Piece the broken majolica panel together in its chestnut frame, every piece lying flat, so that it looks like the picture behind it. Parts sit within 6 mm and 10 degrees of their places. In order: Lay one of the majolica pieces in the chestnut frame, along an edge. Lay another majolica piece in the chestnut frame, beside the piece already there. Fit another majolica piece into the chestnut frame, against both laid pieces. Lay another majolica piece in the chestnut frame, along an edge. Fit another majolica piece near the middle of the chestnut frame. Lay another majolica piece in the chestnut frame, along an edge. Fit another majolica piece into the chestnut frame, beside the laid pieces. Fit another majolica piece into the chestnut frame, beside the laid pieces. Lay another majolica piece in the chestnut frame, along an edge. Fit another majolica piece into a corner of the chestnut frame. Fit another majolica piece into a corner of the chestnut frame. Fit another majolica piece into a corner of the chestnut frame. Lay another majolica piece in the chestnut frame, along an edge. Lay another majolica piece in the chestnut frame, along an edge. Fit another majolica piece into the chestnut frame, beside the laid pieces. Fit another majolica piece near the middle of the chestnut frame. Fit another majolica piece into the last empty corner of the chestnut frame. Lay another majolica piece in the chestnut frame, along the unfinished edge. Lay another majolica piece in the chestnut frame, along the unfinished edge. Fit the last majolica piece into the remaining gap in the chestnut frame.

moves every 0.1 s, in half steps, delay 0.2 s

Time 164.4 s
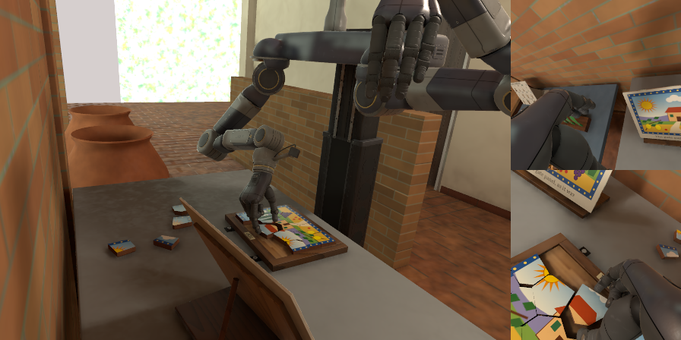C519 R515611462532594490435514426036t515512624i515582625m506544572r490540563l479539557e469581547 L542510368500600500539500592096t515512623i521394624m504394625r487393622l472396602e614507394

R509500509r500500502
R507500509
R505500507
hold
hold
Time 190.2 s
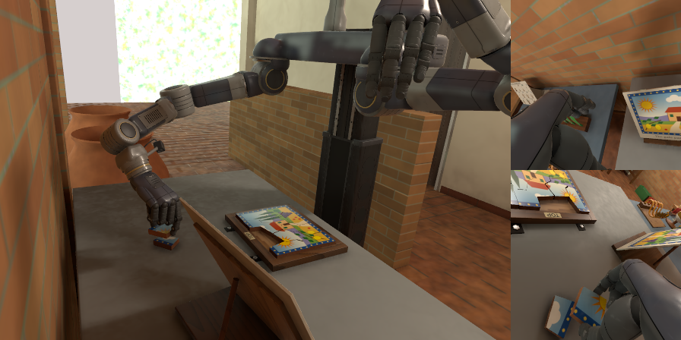C519 R455604437499600500591501459026t515518624i515574626m507543567r490540559l479540554e444540519 L543510368500600500539500592096t515512623i521394624m504394625r487393622l472396602e615507394

R630502513500438500500m500501498r499501499l500501498e524504447
R629508515500438498500e529502440
R625512514500438498500e538506433
R619514513500442500500m500501499r500501499e547510428
R609516512500446500500e550508433
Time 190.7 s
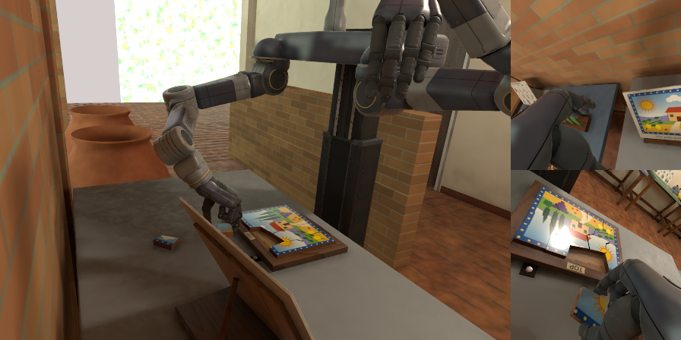C519 R493605440500600500597500524027t515518624i515574626m507544563r490542557l478542551e451540503 L543510368500600500539500592096t515512623i521394624m504394625r487393622l472396602e615507394

R583514510500460498500e544506446
R555508508500474498500
R527504506500488500500
R507500505500496500500
hold
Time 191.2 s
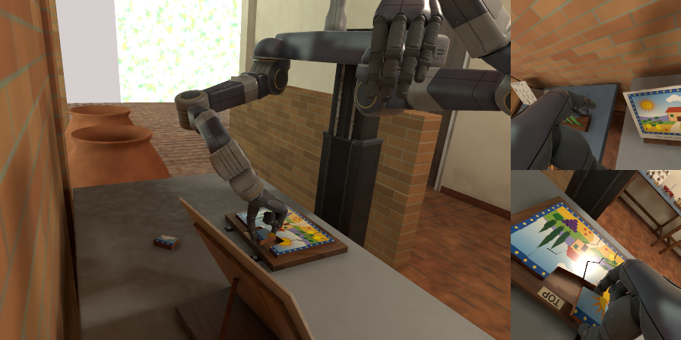C519 R513608442500600500584500554027t515518624i515574626m507545563r490543556l478542551e461541491 L543510368500600500539500592096t515512623i521394624m504394625r487393622l472396602e614507394

hold
R504504503495502507500
R507512505492502515500
R505514507491500517500
R503514505492500515500
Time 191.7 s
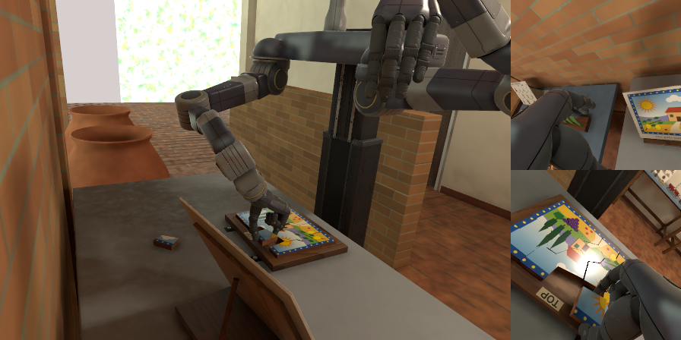C519 R513609442496600498584505554027t515518624i515574626m507545563r490543556l478542551e460541491 L542510368500600500539500592096t515512623i521394624m504394625r487393622l472396602e614507394

R503512505492500513500
R503508505495500509500
R502502502495500505500
R502500502498500502500
hold
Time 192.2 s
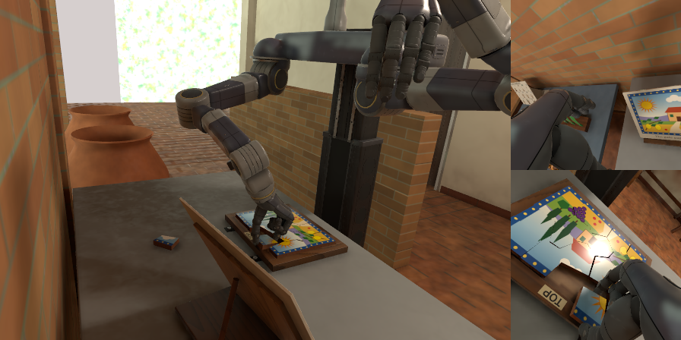C519 R514612443484598491582518553027t515518624i515574626m507545563r490543556l478542551e460540491 L542510368500600500539500592096t515512623i521394624m504394625r487393622l472396602e614507394

hold
R500500502502500500500t500512499i501489498
Rt500504500i500496500
R498498502502500498500t500499500i500501500
R494498501503500494500t500498500i500502500
